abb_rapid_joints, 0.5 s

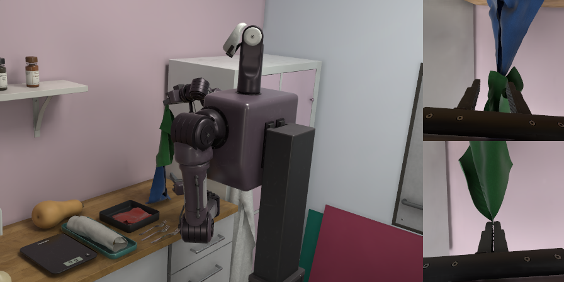R joints 31 13 -15 132 -36 -98 59, 551 -156 1335, 91 -12 -41, 13 99 0, 2. L joints -3 -3 -58 83 36 15 0, 474 -156 1045, 92 -38 14, 38 93 0, 45. Torso joints 877. Base. Camera -739 1156 1708, 60 -75 -27, -77 -64 6
T_ROB_R: MoveAbsJ [30.6,12.8,-14.7,131.6,-36.4,-98.0,58.6], vmax, fine, tool0;
T_ROB_R: g_MoveTo 1.6;
T_ROB_L: MoveAbsJ [-2.9,-3.2,-57.9,82.6,35.9,15.5,0.0], vmax, fine, tool0;
T_ROB_L: g_MoveTo 44.5;
Set_torso [877.1];
Set_base [0.0,0.0,0.0];

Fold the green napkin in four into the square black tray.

T_ROB_R: MoveAbsJ [33.4,16.6,-21.5,131.6,-36.1,-102.6,67.3], vmax, fine, tool0;
T_ROB_R: g_MoveTo 3.0;
T_ROB_L: MoveAbsJ [-4.3,-3.8,-58.1,82.5,37.6,16.4,-0.8], vmax, fine, tool0;
T_ROB_L: g_MoveTo 41.5;
Set_base [0.0,0.1,0.0];
